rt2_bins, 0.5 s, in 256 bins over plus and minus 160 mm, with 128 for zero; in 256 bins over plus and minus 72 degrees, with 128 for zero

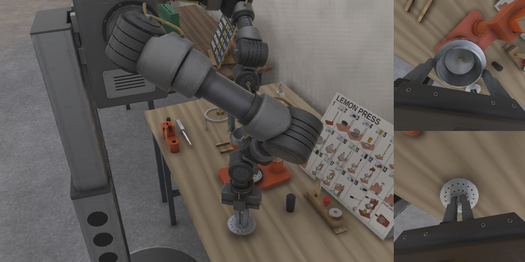R 308 -209 50, 0 0 -100, 86 -51 0, 11. L 401 16 204, 2 0 -100, 57 -82 1, 110. Base. Camera 24 -1080 973, 16 82 -54, 97 -23 -6

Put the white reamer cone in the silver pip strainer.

0 134 143 157 128 128 126 254 134 138 156 128 128 128 0 128 128 128
